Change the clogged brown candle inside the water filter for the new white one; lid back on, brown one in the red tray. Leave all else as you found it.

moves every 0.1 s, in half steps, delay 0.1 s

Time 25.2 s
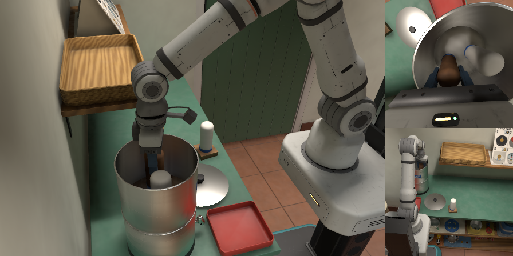C536 R478637396500600500509500400046e555529415

R500500500498386500500
R500500500498386500500
R500500500498386500500
R500500500498386500500
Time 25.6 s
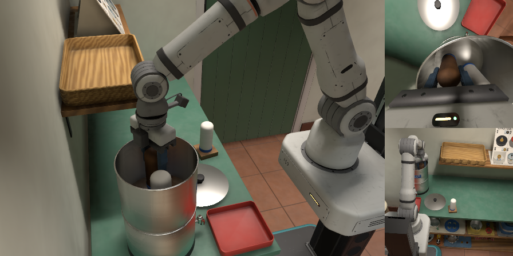C536 R478637396500600500571500430046e555529415

R500500500500386500500
R500500500500386500500
R500500500500386500500
R500500500500390500500
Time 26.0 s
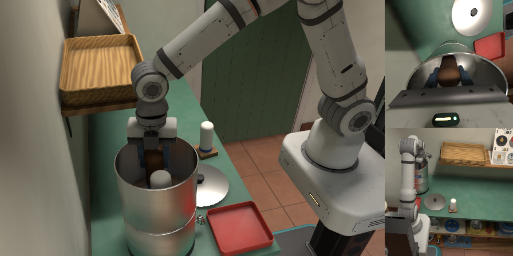C536 R478637396500600500599500511046e555528415

R500500500500414500500
R500500500500444500500
R500500500500472500500
hold
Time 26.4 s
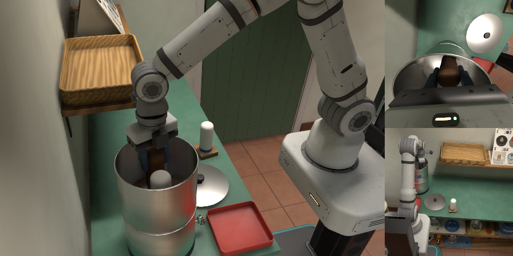C536 R478637396500600500580500560046e555528415

hold
hold
R500500500500502500512
R500500500500504500500
R500500500500510500500
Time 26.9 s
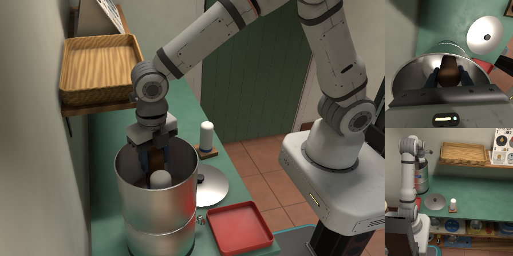C536 R478637396500600500579500562046e555528415

R500500500500520500500
R500498500500540500500
R500498500500562500500
R500500500500586500500
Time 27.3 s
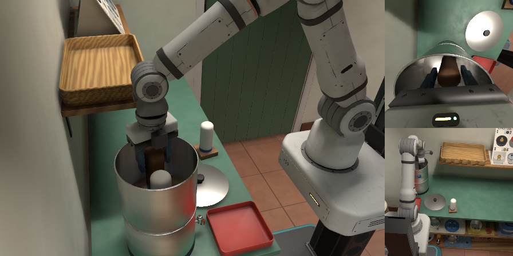C536 R478637396500600500587500549058e555529415

R500500500500604500500
R500500500498612500500
R500500500498614500500
R502500500500614500500
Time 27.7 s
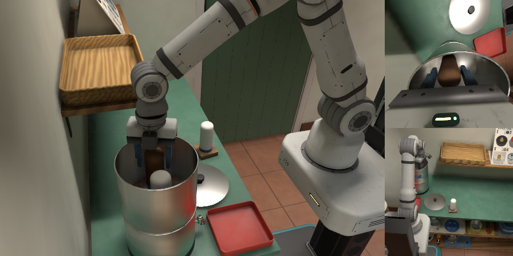C536 R478637396500600500599500484058e555528415

R502500500500614498500
R500498500500614498500
R500498500500614500500
R500500500500614500500
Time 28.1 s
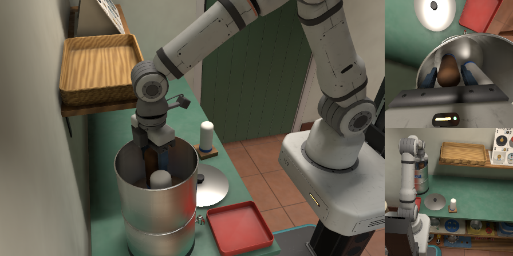C536 R478637396500600500558500418058e555529415

R500500500500614500500
R500500500500614500500
R500500500500612500500
R502500500500612500500
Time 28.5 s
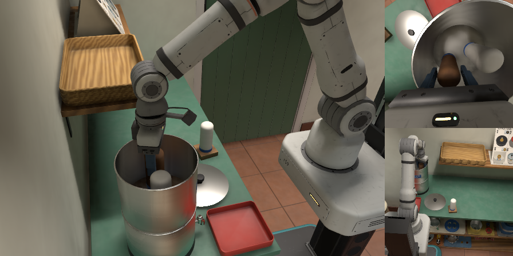C536 R478637396500600500482500402058e555529415

R500500500498614500500
R500500500498614500500
R500498500500614500500
R500498500500614500500
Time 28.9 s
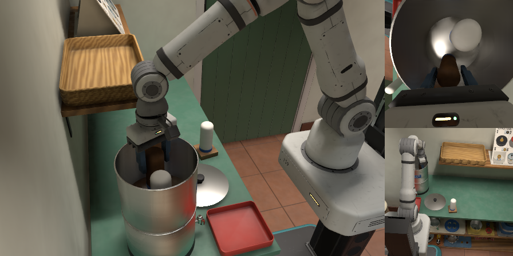C536 R478637396500600500418500443058e555528415

R500500500500614500500
R500500500500614500500
R502500500500614498500
R500500500500614500500
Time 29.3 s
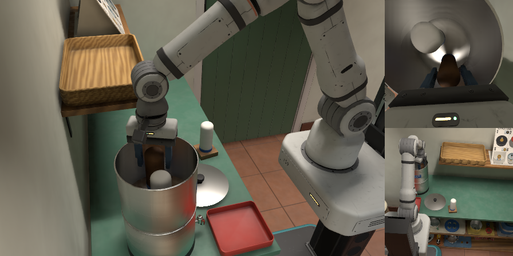C536 R478637396500600500402500519058e555528415

R500500500500610500500
R500500500500586500500
R500498500500556500500
R500500500500528500500
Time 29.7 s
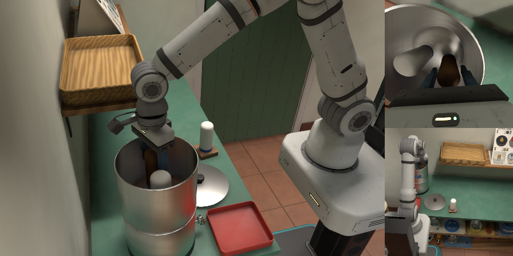C536 R478637396500600500440500580058e555529415

hold
hold
hold
R500498500500498500460
R500498500500496500460
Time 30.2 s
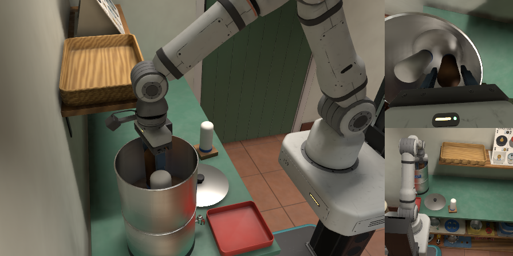C536 R478637396500600500450500587058e555529415

R500498500500488500460
R502498500500478500460
R502498500500460500490
R502498500500438500490
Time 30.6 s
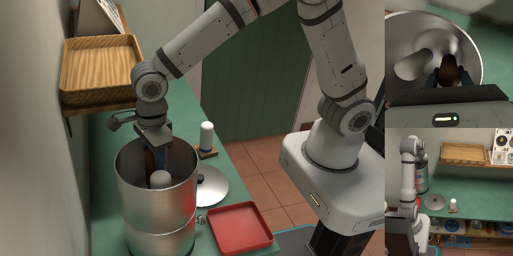C536 R478637396500600500443500582047e555528415

R500498500500414500490
R500498500500398500500
R500498500500390500500
R500498502500386500500
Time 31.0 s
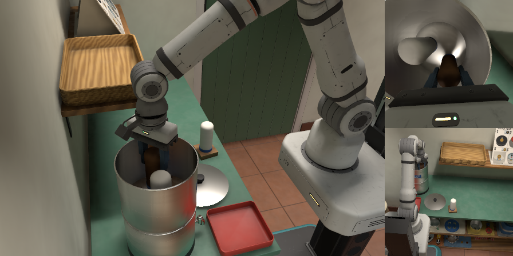C536 R478637396500600500409500541047e555529415

R500500502500386502500
R500500502500386502500
R500500502500386502500
R500500502500386502500
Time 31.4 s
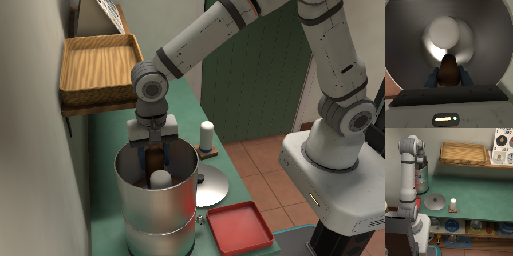C536 R478637396500600500407500464047e555528415

R500500502500386502500
R498500501500386500500
R498500500500386500500
R498500500498386501500
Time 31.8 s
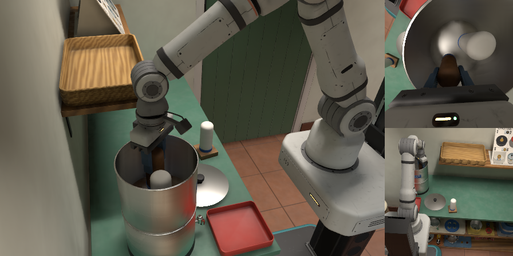C536 R479637396500600500452501412047e555528415

R498500500498386500500
R498500500498386500500
R498500500498388500500
R498500500498388500500
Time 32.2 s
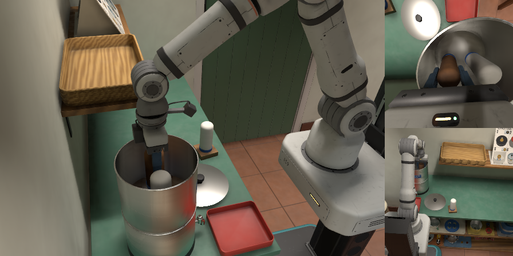C536 R479637396500600501538500407047e555528415

R498500500498386500500
R499500498498386500500
R499500498498386500500
R499500498498386500500
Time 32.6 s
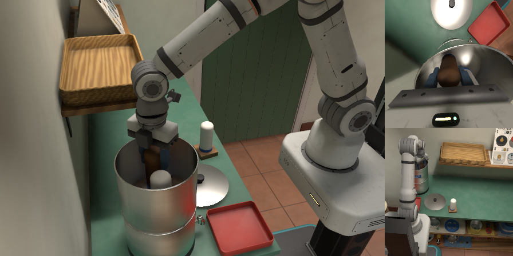C536 R478636396500600501592500462047e556528415

R500502498500386500500
R500502498500386500500
R500502498500386500500
R500502498500386500500
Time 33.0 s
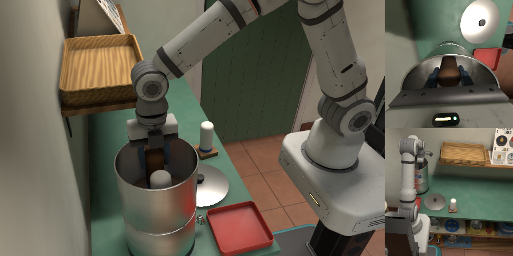C536 R478636396500600500592500539047e556528415

R500502498500386500500
R500502498500392500500
R500500498500416500500
R500500500500444500500
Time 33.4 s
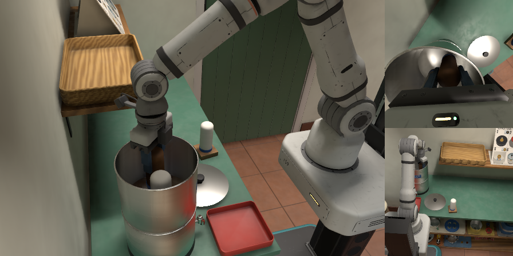C536 R478636396500600500538500593047e555528415

R502500500500472500500
hold
R502500500500498500500
hold
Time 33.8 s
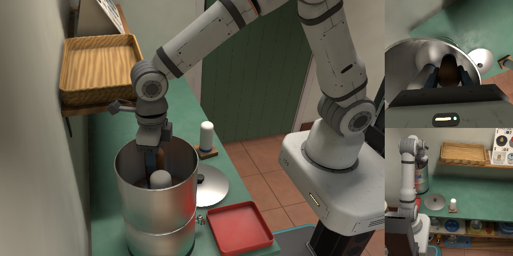C536 R478636396500600500513500599047e556528415

hold
R502500500500502500511
R502500500500504500500
R502500500500510500500
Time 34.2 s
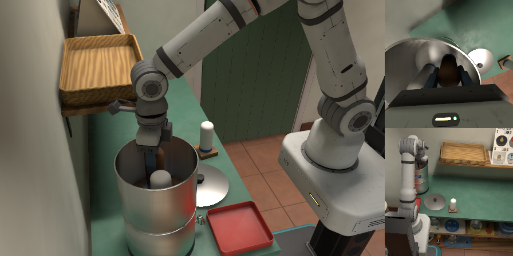C536 R478636396500600500513500599047e556528415

R500500500500522500500
R498500500500542500500
R500500500500562500500
R500500500500586500500
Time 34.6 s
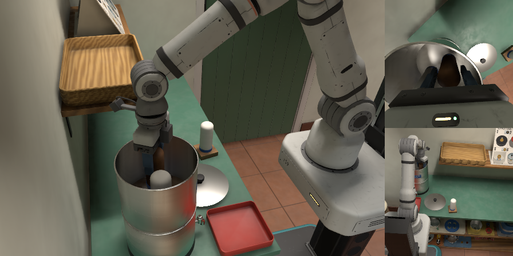C536 R478636396500600500528500596058e555528415

R500498500500602500500
R500500500500610500500
R500500500500614500500
R502500500500614500500
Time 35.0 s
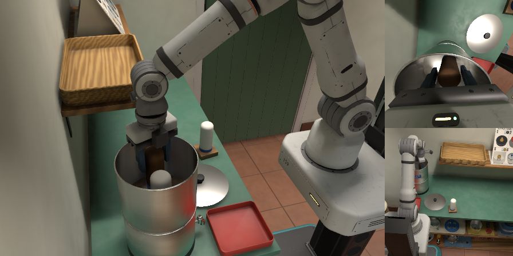C536 R478637396500600500586500550058e556528415

R500498500500614500500
R500500500500614500500
R500500500500614500500
R500500500498612500500
